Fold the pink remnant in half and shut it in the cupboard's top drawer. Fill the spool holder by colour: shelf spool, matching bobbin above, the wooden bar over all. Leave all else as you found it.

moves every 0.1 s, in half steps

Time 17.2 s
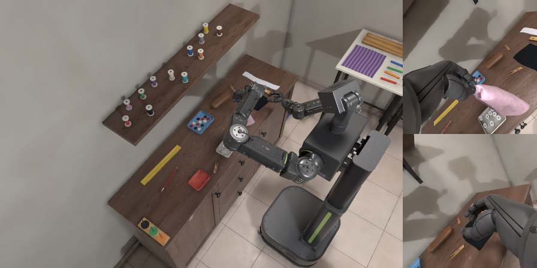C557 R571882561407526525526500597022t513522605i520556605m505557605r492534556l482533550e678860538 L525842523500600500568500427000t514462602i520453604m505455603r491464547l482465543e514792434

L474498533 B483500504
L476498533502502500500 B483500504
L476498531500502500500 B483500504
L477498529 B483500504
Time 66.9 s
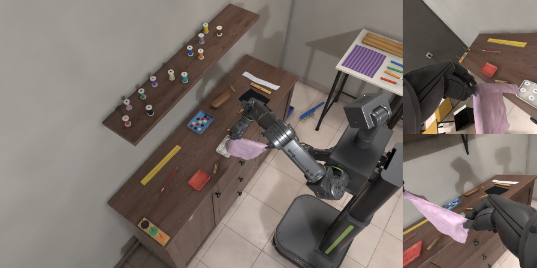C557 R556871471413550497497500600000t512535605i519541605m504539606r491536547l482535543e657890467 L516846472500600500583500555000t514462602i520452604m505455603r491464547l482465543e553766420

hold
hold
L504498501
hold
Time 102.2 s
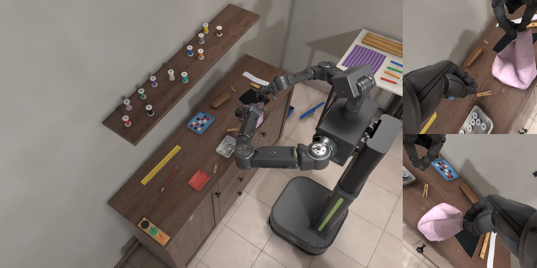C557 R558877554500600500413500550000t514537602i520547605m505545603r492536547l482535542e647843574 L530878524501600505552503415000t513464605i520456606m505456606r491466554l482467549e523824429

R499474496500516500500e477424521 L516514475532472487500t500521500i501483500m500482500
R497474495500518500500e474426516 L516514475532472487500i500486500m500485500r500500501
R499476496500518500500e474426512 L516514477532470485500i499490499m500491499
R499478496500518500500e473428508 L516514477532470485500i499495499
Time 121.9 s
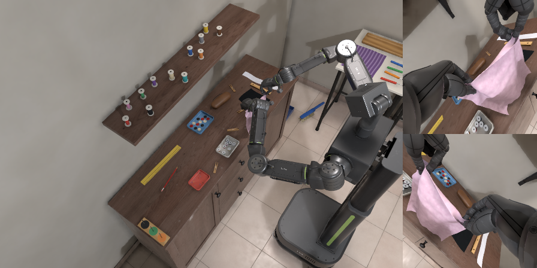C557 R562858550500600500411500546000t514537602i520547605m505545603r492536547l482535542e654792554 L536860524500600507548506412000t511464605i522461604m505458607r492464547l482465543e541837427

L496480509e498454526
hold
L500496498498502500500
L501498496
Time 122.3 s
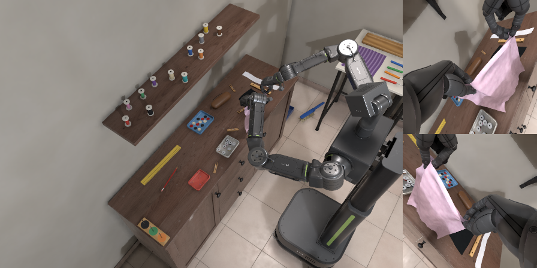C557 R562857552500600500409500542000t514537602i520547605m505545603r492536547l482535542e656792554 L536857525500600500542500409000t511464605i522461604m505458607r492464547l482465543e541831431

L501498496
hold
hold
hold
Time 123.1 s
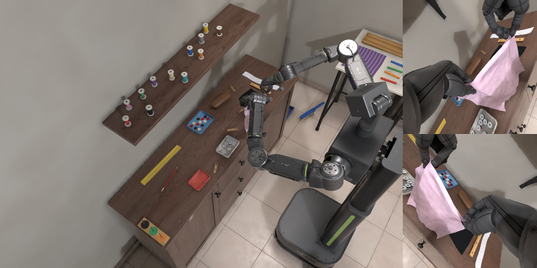C557 R562857552500600500409500542000t514537602i520547605m505545603r492536547l482535542e656792554 L536857525500600500542500409000t511464605i522461604m505458607r492464547l482465543e540831430

hold
hold
hold
hold
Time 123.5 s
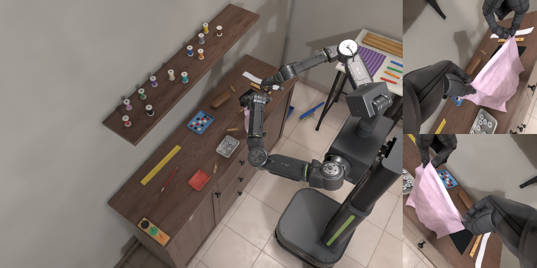C557 R562857552500600500409500542000t514537602i520547605m505545603r492536547l482535542e656792554 L536857525500600500542500409000t511464605i522461604m505458607r492464547l482465543e540831430

Re497506497 Le500504502
R501496496
Re499516498 Le499512506
Re500520498 L500496498e499514506
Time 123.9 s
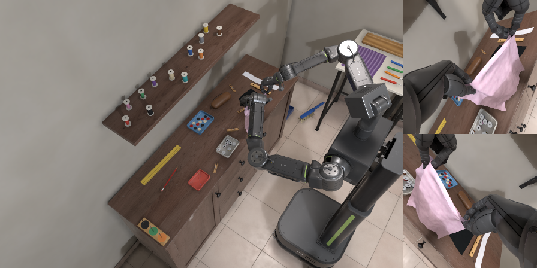C557 R562857552500600500409500542000t514537602i520547605m505545603r492536547l482535542e656793554 L536857525500600500542500409000t511464605i522461604m505458607r492464547l482465543e540832430

Re501524496 L502496499e500518508
Re501526496 Le500518508
Re501528494 Le500520508
Re501532494 Le500522508
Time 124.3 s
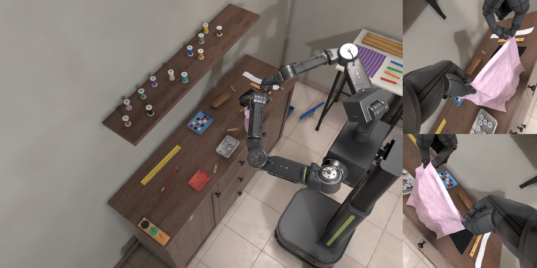C557 R562857552500600500409500542000t514537602i520547605m505545603r492536547l482535542e657797553 L536857525500600500542500409000t511464605i522461604m505458607r492464547l482465543e540835432

R500496498e501534494 Le500524510
Re501534494 Le500522510
Re499534494 Le498516508
Re499534494 Le499510504
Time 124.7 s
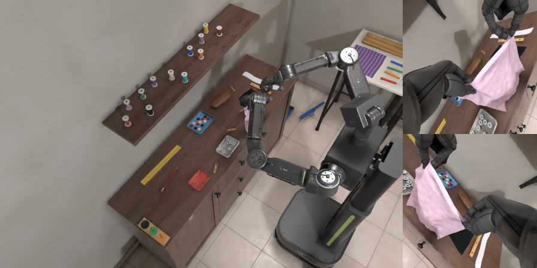C557 R562857552500600500409500542000t514537602i520547605m505545603r492536547l482535542e658803552 L536857525500600500542500409000t511464605i522461604m505458607r492464547l482465543e540839433

Re499534494 Le498504501
Re497534493 Le498502501
Re497534493 Le500502502
Re497534493 Le501504502
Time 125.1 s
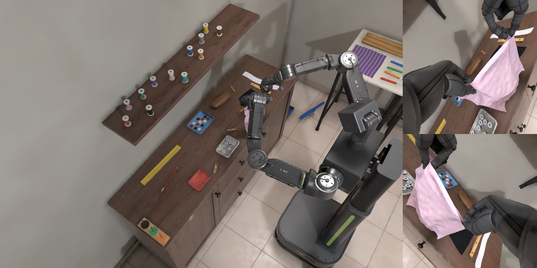C557 R562857552499600500409500542000t514537602i520547605m505545603r492536547l482535542e659808551 L536857525500600500542500409000t511464605i522461604m505458607r492464547l482465543e540839433

Re496534493 Le503506503
R501500496e496534493 L501500496e503508503
Re496534491 Le505508503
R501500496e494536490 Le507510504
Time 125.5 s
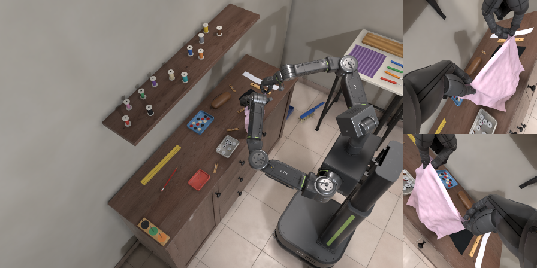C557 R562857552499600500409500542000t514537602i520547605m505545603r492536547l482535542e659814550 L536857525500600500542500409000t511464605i522461604m505458607r492464547l482465543e540840433

Re494530492 Le507510504
Re495524495 Le505508503
hold
Re495512497 Le503504503
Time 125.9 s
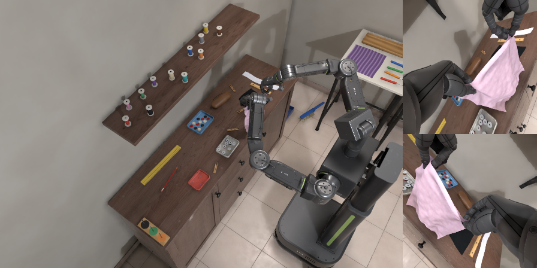C557 R562857552500600500409500542000t514537602i520547605m505545603r492536547l482535542e659818549 L536857525500600500542500409000t511464605i522461604m505458607r492464547l482465543e541841434

hold
hold
L500500498
hold
hold
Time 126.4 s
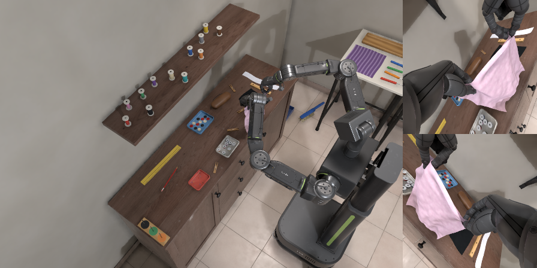C557 R562857552500600500409500542000t514537602i520547605m505545603r492536547l482535542e659819549 L536857525500600500542500409000t511464605i522461604m505458607r492464547l482465543e541841434

R523508483500496498500 L528508486502504500500e492494482
R539518472500494498500 L546518480502506500500e488484471
R528536484 L535538490502506500500e491482477
R503554507 L506556510e499490496
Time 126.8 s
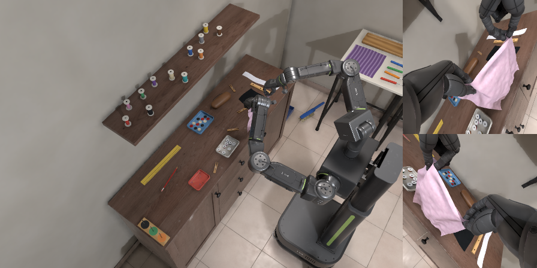C557 R567861549500600500408500540000t514537602i520547605m505545603r492536547l482535542e663819550 L541861524499600501539501408000t511464605i522461604m505458607r492464547l482465543e540839430

R475568529502498500500 L475568529502502500500e504508511
R460572540503500505500 L458570539504502501500e505526522
R455568543504500509500 L453568542510502502500e503538521
R455564543505500514500 L453562542515500506500
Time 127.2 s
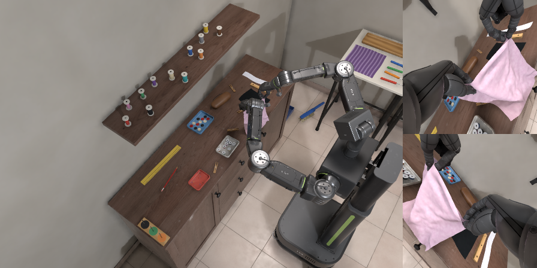C557 R560873556498600501408497539000t514537602i520547605m505545603r492536547l482535542e659824552 L534873531499600503538503408000t511464605i522461604m505458607r492464547l482465543e540842433

R455560545508500518500 L455560543519500508500
R454558547510500521500 L453558544520500509500
R451556550510500521500 L448556547520500509500
R449552552510500521500 L445554549520500509500
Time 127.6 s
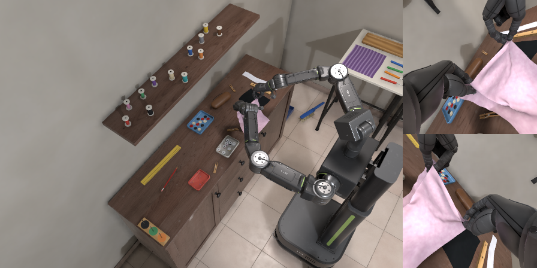C557 R551883565487599506409486539000t514537602i520547605m505545603r492536547l482535542e654831553 L526883539495599514538515409000t511464605i522461604m505458607r492464547l482465543e541849436

R446548553509500523500 L443548550522500511500
R444542555509500523500e453540497 L443544552522498511500
R442538556509500523500 L442538556522498509500
R444534557510500521500 L442536556520500509500
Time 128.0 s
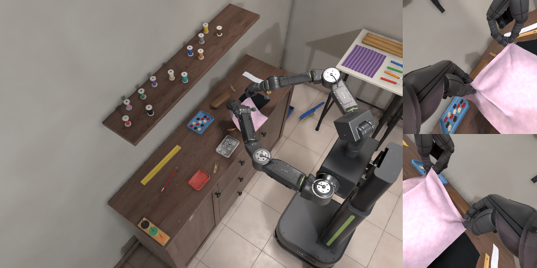C557 R541890575476596510411473538000t514537602i520547605m505545603r492536547l482535542e647838553 L516890549490596525537527411000t511464605i521461604m505458607r492464547l482465543e546856443

R449534552510500519500 L447534551519500508500
R460534540508500516500 L456532539517500508500
R487528513504500507500 L486530509509498506500
R514520483500500500500 L517528479498498501500
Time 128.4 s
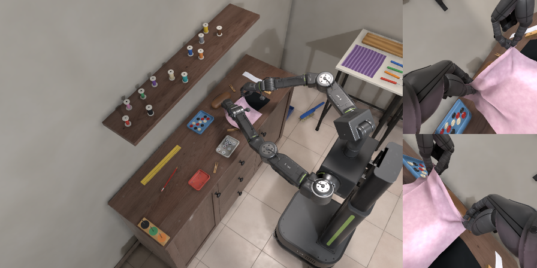C557 R536896581469594513413466536000t514537602i520547605m505545603r492536547l482535542e641844552 L510895556487594532536535413000t511464605i521461604m505458607r492464547l482465543e556860454

R535516463497502493500 L539524456490498498500
R547518447496502489500e533488510 L552522444487500495500e443500429
R556522443495500485500e533488510 L557524440485500492500e451496431
R559526440493500484500e533490510 L560528438485500492500
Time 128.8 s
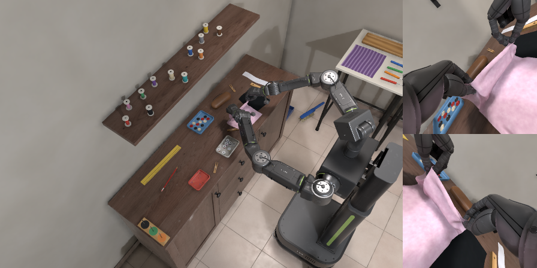C557 R544900573475596511412473538000t514537602i520547605m505545603r492536547l482535542e647843554 L518899547489596525537528411000t511464605i522461604m505458607r492464547l482465543e546861443

R557530440492500484500 L560532438483500492500
R555532441492500484500 L559532442485500492500
R552532444493500484500 L554532445485500492500
R549530450495500486500 L549530450487500493500
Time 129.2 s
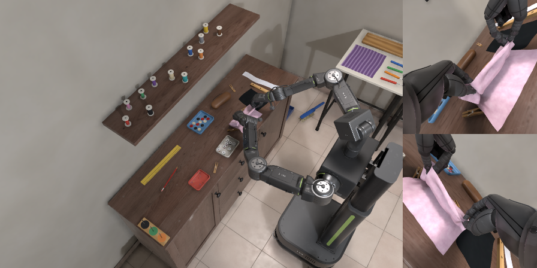C557 R553905563483598508410482539000t514537602i520547605m505545603r492536547l482535542e653843556 L527905538492598518538519410000t511463605i522461604m505458607r492464547l482465543e540862434

R541526458495500488500 L541526458489500495500
R527518473 L527516471
R513508487 L514506485495500497500
hold
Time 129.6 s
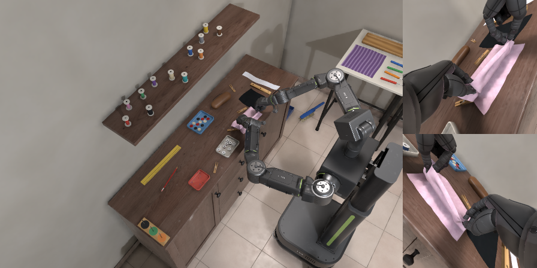C557 R557908559487599506409486539000t514537602i520547605m505545603r492536547l482535542e656844557 L532908533494599514539515409000t511463605i522461604m505458607r492464547l482465543e539863431

hold
Lm499513492
R501498496
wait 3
R499470498499504498500e493476494 L493470503498506500500
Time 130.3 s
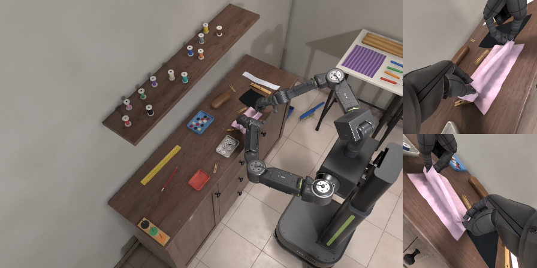C557 R557908559487599505409486539000t514537602i520547605m505545603r492536547l482535542e656844557 L532908533495599513539514409000t511463605i522461604m505458607r492464547l482465543e539863431

R497440497497510493500 L488440507496512499500
R493410496498516491500 L481410510492516498500
R494398492496518491500 L481398510490518498500
R497390487496516491500e492468490 L486390505491516496500e512442526
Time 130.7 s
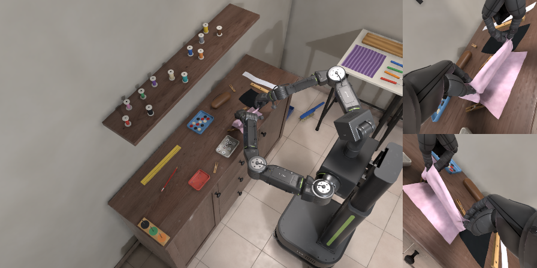C557 R556896559491600505412490546000t514537602i520547605m505545603r492536547l482535542e654836555 L529896535496600509532510406000t511463605i522461604m505458607r492464547l482465543e540856433

R502390482496512491500e494446482 L495388497491514496500e512440519
R510390476496508491500e496442481 L504388484493508496500e508440508
R513390470496504491500e499440479 L512390474492504498500
R519398463496502491500e504452482 L518398465492502498500
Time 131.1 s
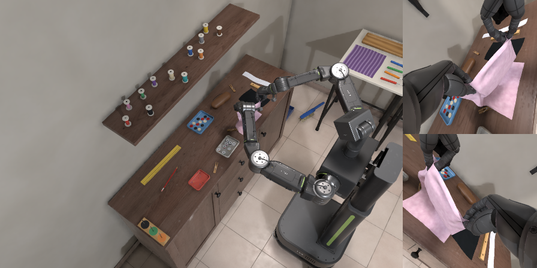C557 R557878555497600502414496551000t514537602i520547605m505545603r492536547l482535542e654827552 L529878534499600505526505404000t511463605i522461604m505458607r492464547l482465543e541846435

R524408460496500493500e508458483 L524408460492502498500
R526422459497500495500 L526422459
R529432457 L529434457496500499500
R528446459 L530446460
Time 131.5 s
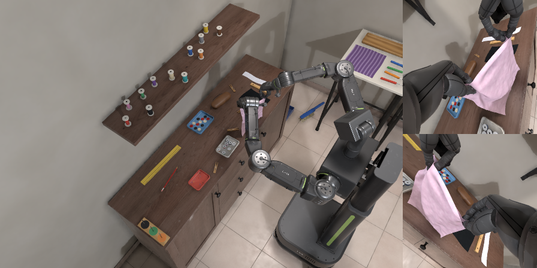C557 R562864549500600500414500552000t514537602i520547605m505545603r492536547l482535542e657821550 L533864527499600501525501403000t511463605i522461604m505458607r492464547l482465543e540839431

R527456463 L527458463e496470474
R518472475 L519474474e498476483
hold
L503494495
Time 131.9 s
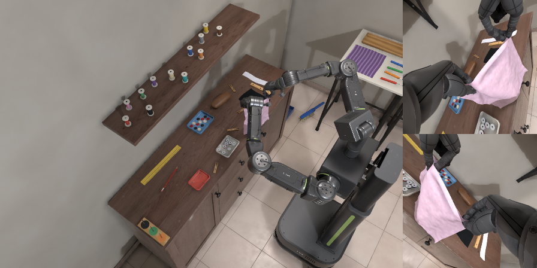C557 R565858544500600500414500552000t514537602i520547605m505545603r492536547l482535542e659818549 L536858523499600501526501403000t511463605i522461604m505458607r492464547l482465543e540834427

hold
hold
hold
hold
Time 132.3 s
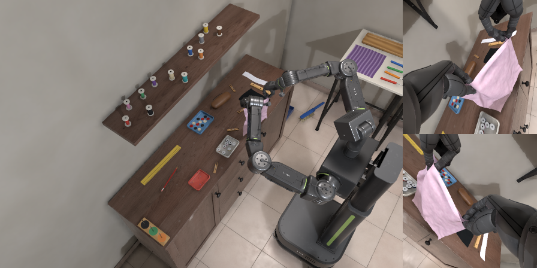C557 R565858544500600500414500552000t514537602i520547605m505545603r492536547l482535542e659818549 L536858523500600501526501403000t511463605i522461604m505458607r492464547l482465543e540834427

hold
R501498496
hold
hold
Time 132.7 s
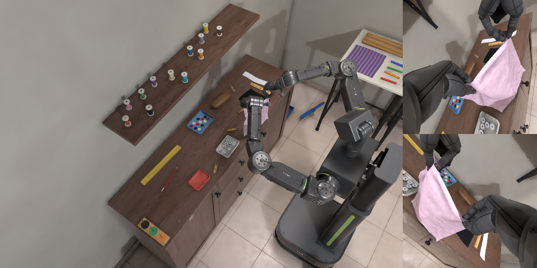C557 R565858544500600500414500552000t514537602i520547605m505545603r492536547l482535542e659818549 L536858523500600501526501403000t511463605i522461604m505458607r492464547l482465543e540834427

hold
R500498498
hold
hold
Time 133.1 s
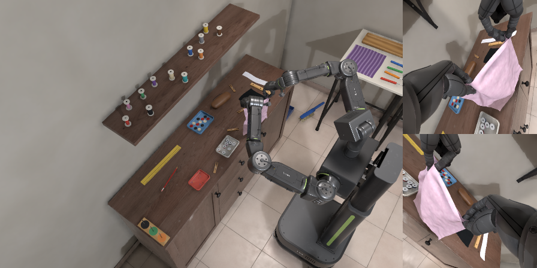C557 R565858544500600500414500552000t514537602i520547605m505545603r492536547l482535542e659818549 L536858523500600501526501403000t511463605i522461604m505458607r492464547l482465543e540834427

hold
hold
hold
hold
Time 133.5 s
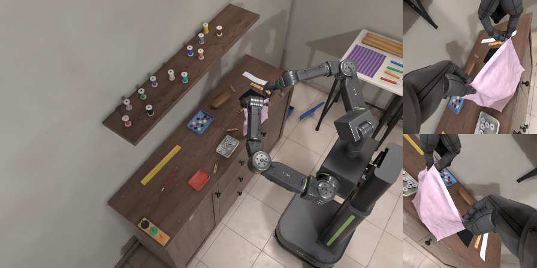C557 R565858544500600500414500552000t514537602i520547605m505545603r492536547l482535542e659818549 L536858523500600501526501403000t511463605i522461604m505458607r492464547l482465543e540834427

hold
hold
hold
hold
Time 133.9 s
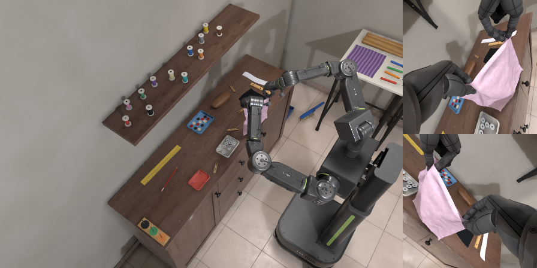C557 R565858544500600500414500552000t514537602i520547605m505545603r492536547l482535542e659818549 L536858523500600501526501403000t511463605i522461604m505458607r492464547l482465543e540834427

R494520507 L494520507
R485542519501500502500 L485542519504500501500
R474562533505500505500 L474562533508500502500
R468570542506500510500 L468568542512500503500
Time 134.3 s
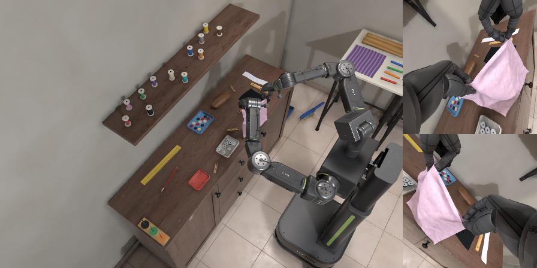C557 R562865548499600502414498552000t514537602i520547605m505545603r492536547l482535542e658821550 L533865527499600503526503403000t511463605i522461604m505458607r492464547l482465543e540838429

R467572546509500514500 L463570545516500504500
R466570548510500519500e487538513 L463570545521500507500
R466570549513500522500e487540513 L462570547525500508500
R464568549515500524500e485542513 L460570546527500508500
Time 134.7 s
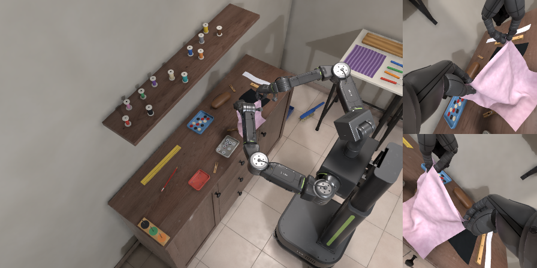C557 R555877557489599508415486551000t514537602i520547605m505545603r492536547l482535542e656827552 L527877535496599514525514404000t511463605i522461604m505458607r492464547l482465543e540846432

R461566552514500526500e483546512 L459566550527500508500
R460562554514500526500 L457562553529500509500
R458558558515500524500 L456556557529500509500
R455552561515500524500 L453552559529500507500
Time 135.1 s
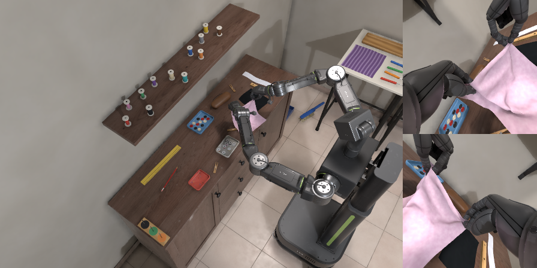C557 R548888567475596515418471549000t514537602i520547605m505545603r492536547l482535542e653835554 L519888546493595529524530408000t511463605i521461604m505458607r492464547l482465543e542855437

R452548563515500524500 L450548562527500508500
R458546558513500522500 L454546555525498508500
R485542521504500509500 L481542520509498504500
R515538481496500493500e498508500 L513538480492498498500
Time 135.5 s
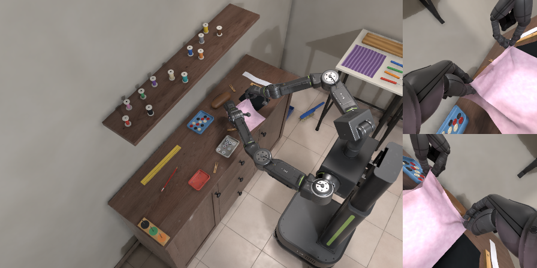C557 R542896575467592520421461548000t514537602i520547605m505545603r492536547l482535542e648844555 L513896554490592538523539411000t511463605i521461604m505458606r492464547l482465543e549863446

R537534449490500481500e504488499 L537534447479498495500e466492453
R546532435487500476500e506484499 L549534433473500494500
R546536435485500476500e504486499 L551538432473500494500
R545540439485500476500 L548542437473500492500
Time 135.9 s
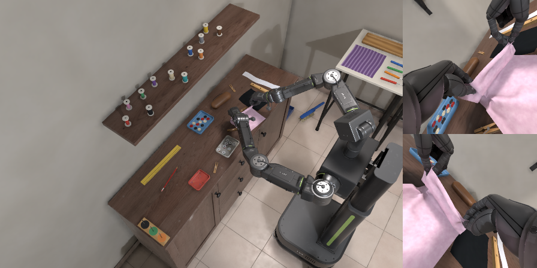C557 R549902565479597513417475550000t514537602i520547605m505545603r492536547l482535542e650842555 L521902543493597525525526407000t511463605i522461604m505458607r492464547l482465543e543862438

R540542446489500479500 L542540444477500493500
R534536452490500481500 L536536453481500493500
R522524468 L526524467486500497500
hold
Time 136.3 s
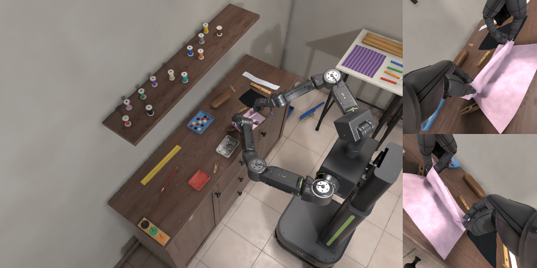C557 R555908558488599508415485551000t514537602i520547605m505545603r492536547l482535542e651842555 L526908536496599515526515405000t511463605i522461604m505458607r492464547l482465543e540862433

hold
hold
hold
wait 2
R515508489503500503500 L516508485504500501500
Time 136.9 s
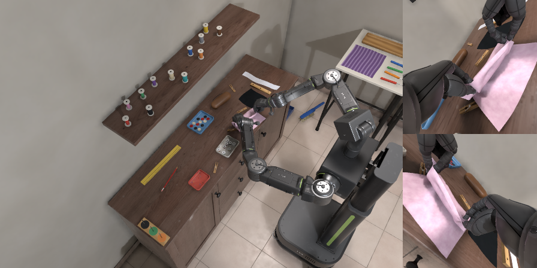C557 R555908557488599507415486551000t514537602i520547605m505545603r492536547l482535542e651842555 L526908536496599514525514404000t511463605i522461604m505458607r492464547l482465543e540862433

R525518481504500507500 L529518472510500502500
R535526475505500512500 L540526462514500503500
R535526473507500512500 L545526459514502503500
R535526473507500512500 L544528461512502501500
